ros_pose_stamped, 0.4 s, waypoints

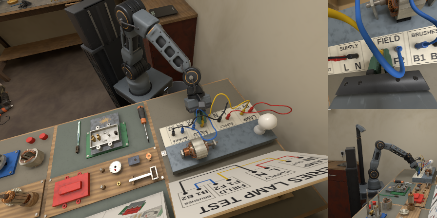R 549 -68 79, 53 -33 -78, -56 -83 -3, 11. Base. Camera 677 -396 643, -42 40 -82, 76 65 -8
pose: {position: {x: 0.5492, y: -0.0683, z: 0.0793}, orientation: {x: 0.900, y: -0.280, z: 0.323, w: 0.085}}
gripper: {position: 0.0107}
base: {forward: 0.0000, left: 0.0000, turn_left: 0.000}

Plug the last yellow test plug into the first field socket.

pose: {position: {x: 0.5483, y: -0.0681, z: 0.0621}, orientation: {x: 0.903, y: -0.279, z: 0.315, w: 0.087}}
gripper: {position: 0.0002}
base: {forward: 0.0000, left: 0.0000, turn_left: 0.001}
